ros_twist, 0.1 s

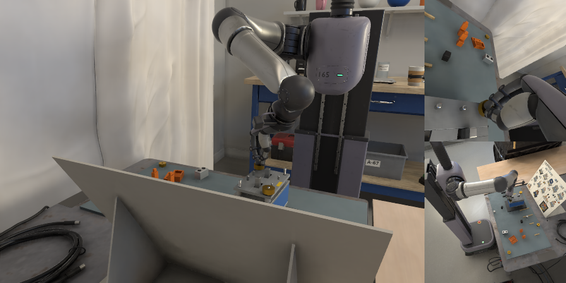R 438 -107 876, 2 0 -100, -64 -77 -1, 0, tips 9 32 103, 17 40 102, 4 38 101, -8 35 47. Base. Camera 1099 101 1146, -85 -43 -31, -45 89 0

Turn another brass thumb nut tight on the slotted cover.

twist: {linear: {x: 0.000, y: 0.003, z: 0.000}, angular: {x: 0.00, y: 0.00, z: 0.00}}
gripper: {position: 0.000}
thumb: {thumb_x: -0.013, thumb_y: -0.155, thumb_z: 0.065}
index: {index_x: 0.016, index_y: 0.122, index_z: 0.034}
middle: {middle_x: 0.006, middle_y: 0.115, middle_z: 0.035}
ring: {ring_x: 0.004, ring_y: -0.004, ring_z: 0.025}
cmd_vel: {linear: {x: 0.000, y: 0.000}, angular: {z: 0.00}}
